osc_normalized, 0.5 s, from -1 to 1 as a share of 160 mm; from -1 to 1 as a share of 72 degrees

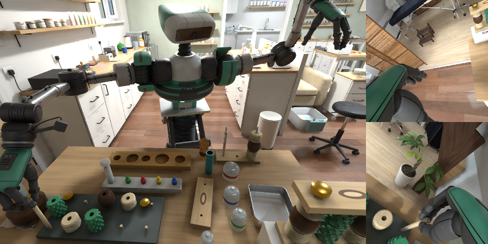R 603 -497 137, 1 -1 -100, 98 -20 1, 2, tips 15 37 124, 23 53 125, 7 55 126, -10 40 62, -21 39 56. L 342 448 431, 0 0 -100, -95 -30 0, 96, tips 15 12 123, 21 -106 124, 4 -106 125, -13 -107 122, -28 -104 102. Base. Camera 949 -157 530, -85 13 -51, 17 99 -2

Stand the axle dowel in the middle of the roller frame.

[-0.002, -0.003, 0.126, 0.000, 0.000, 0.000, 1.00, 0.000, 0.000, 0.000, 0.000, 0.000, 0.000, 0.000, 0.000, 0.000, 0.001, 0.005, -0.013, -0.004, 0.004, -0.014, 0.000, 0.000, 0.000, 0.000, 0.000, 0.000, -1.00, 0.000, 0.000, 0.000, 0.000, 0.000, 0.000, 0.000, 0.000, 0.000, 0.000, 0.000, 0.000, 0.000, 0.000, 0.000, 0.000, 0.000, 0.000]
